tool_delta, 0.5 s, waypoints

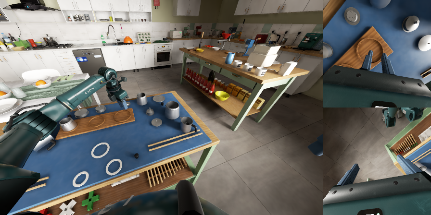R 380 203 109, 0 100 0, -98 0 19, 110. L -225 392 504, 9 99 14, 82 1 -57, 26. Base. Head 11 39. Camera 1314, 0 62 78, 100 0 0

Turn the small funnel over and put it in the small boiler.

R500500500500500500500 L618596532500480502500 B500500500
